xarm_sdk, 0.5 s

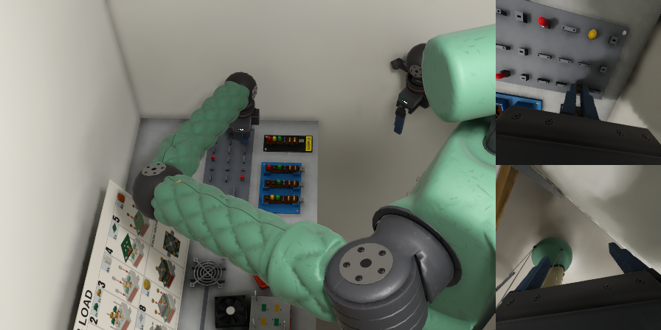R 424 -465 978, 1 1 -100, 1 -100 -1, 110. L 777 -171 878, 0 0 -100, 62 -79 0, 9. Base. Camera -105 630 2359, 44 -40 -80, -73 -68 -6
right.set_servo_cartesian([424.4, -465.0, 978.1, -179.5, -0.5, 0.6])
right.set_gripper_position(850)
left.set_servo_cartesian([776.8, -171.4, 877.8, -179.9, 0.0, 38.1])
left.set_gripper_position(72)
base.move(0.0, 0.0, 0.0)

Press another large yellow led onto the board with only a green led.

right.set_servo_cartesian([424.3, -464.7, 978.1, -179.4, -0.5, 0.6])
left.set_servo_cartesian([774.0, -170.2, 895.8, -180.2, 0.2, 38.2])
left.set_gripper_position(46)
